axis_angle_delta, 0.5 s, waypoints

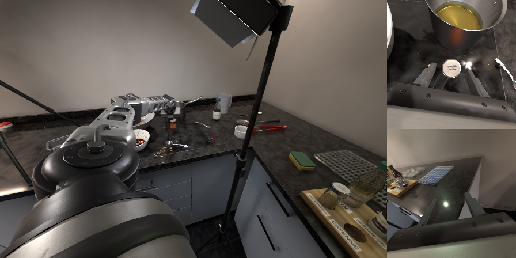R 224 -562 131, 95 5 -31, 5 -100 0, 62. L 418 783 69, 31 48 -82, 84 -55 0, 72. Base. Head 55 32. Camera 91 73 477, 49 69 -53, 82 -57 0

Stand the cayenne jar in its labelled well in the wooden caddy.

right position: 0.0 0.0 0.0; rotation: -0.08 -0.87 -0.49 0.4
left position: 0.7 1.1 -1.8; rotation: 0.28 0.17 -0.94 0.7
base: 0.0 0.0 0.0
head: -0.2 0.0
